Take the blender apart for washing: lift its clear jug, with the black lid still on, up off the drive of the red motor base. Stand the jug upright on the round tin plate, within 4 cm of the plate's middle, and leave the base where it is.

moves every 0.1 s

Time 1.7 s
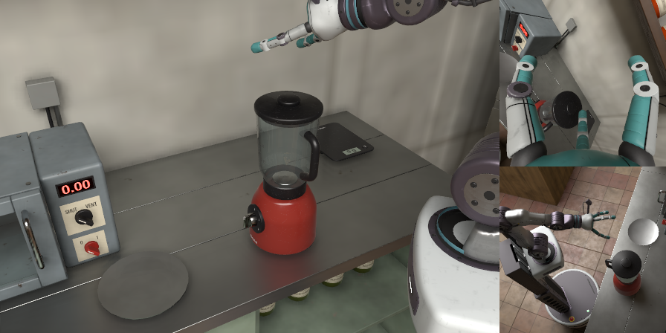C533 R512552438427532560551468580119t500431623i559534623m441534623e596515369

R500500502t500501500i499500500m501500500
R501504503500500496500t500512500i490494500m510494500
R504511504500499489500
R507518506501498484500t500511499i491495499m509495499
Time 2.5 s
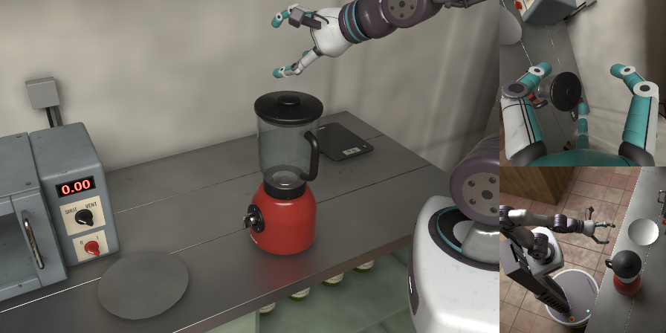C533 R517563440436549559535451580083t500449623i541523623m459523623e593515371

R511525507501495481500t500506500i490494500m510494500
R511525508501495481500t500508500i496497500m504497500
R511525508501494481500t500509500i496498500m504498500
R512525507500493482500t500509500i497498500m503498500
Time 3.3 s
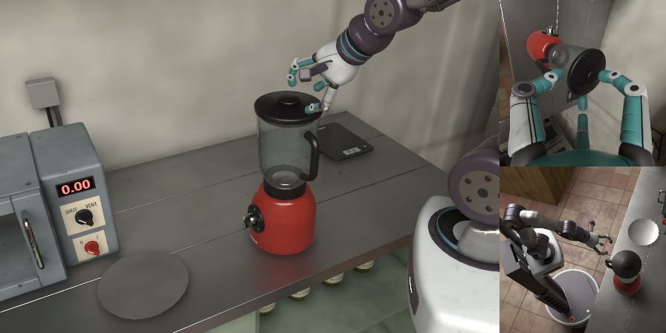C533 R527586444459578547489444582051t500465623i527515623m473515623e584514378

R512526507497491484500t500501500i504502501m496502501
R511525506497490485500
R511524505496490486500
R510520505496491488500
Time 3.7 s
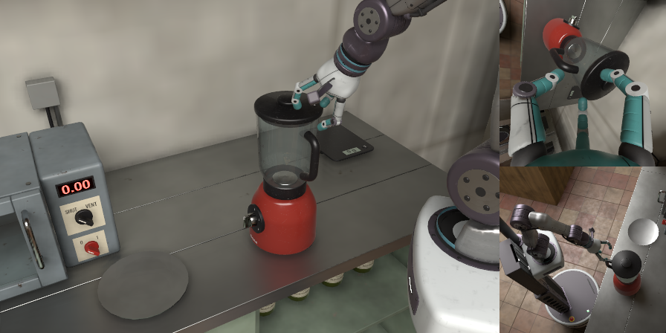C533 R531596445470587538467453582055t500466623i529517623m471517623e579514385

R509516504496493490500
R506511503498496494500
R503505502499498497500
hold
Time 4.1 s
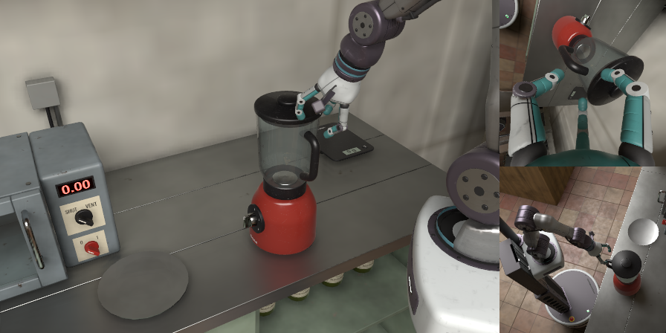C533 R533599446474590534459458581055t500466623i530517623m470517623e577515389

hold
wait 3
R500500502
hold
hold
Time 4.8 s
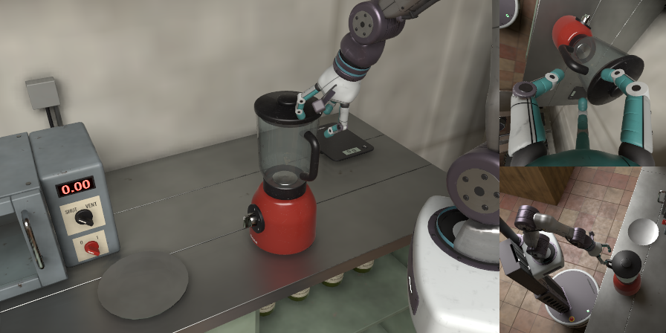C533 R534599446474590534459458581055t500466623i530517623m470517623e576515389

R500502501501500501500t500501500i499499500m501499500
R500514502503500502500t500502500i496498499m504498499
R500528502506499504500t500511498i486492496m514492496
R500536503507499505500t500503500i496498499m504498499
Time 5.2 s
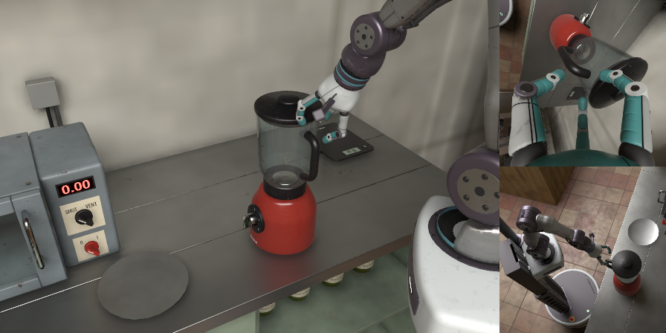C533 R533605447472588538460453579047t500469623i525515622m475515622e575516391

R500536503507500504500t500511497i487492496m514492496
R500530503505500503500t500498501i504502502m496502502
R499523502503500502500i505503502m495503502
R499513501
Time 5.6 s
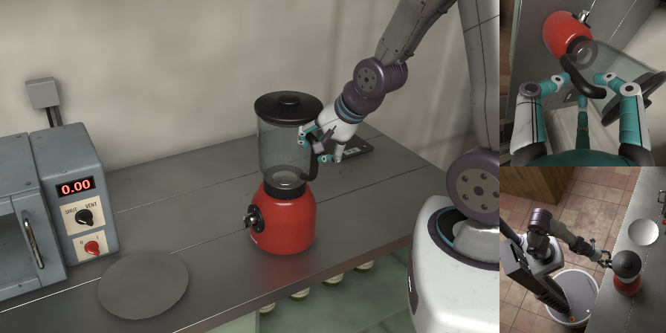C533 R533617448468584544462446575039t500473622i522513622m478513622e568519400

hold
R501500500
hold
hold
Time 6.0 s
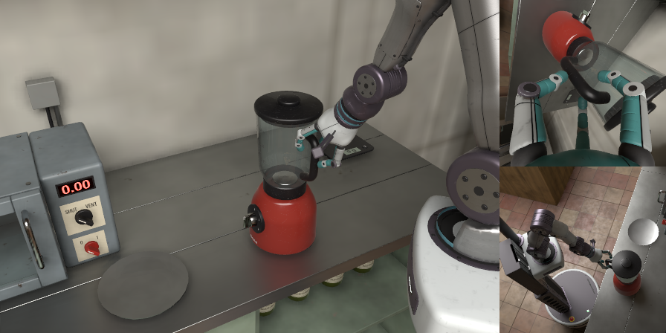C533 R533618448467583544462445575046t500471623i526515623m474515623e568519401

hold
R499501502t500504500i496497500m504497500
R498501503
Rt500505500i496497500m505497500
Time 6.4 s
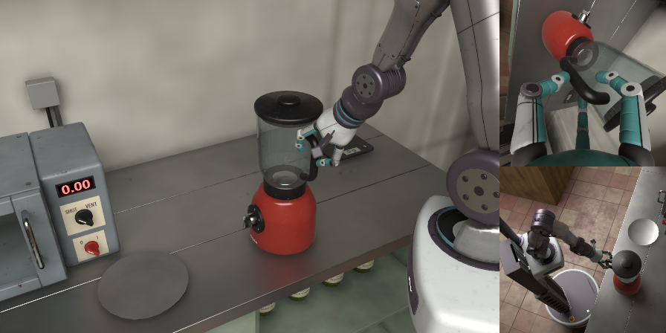C533 R533618448467584544462446575039t500474623i523513623m478513623e567520402

Rt500504500i495497500m505497500
Rt500504500m504497500
Rt500499500i496497500m505497500
Ri495497500m505497500
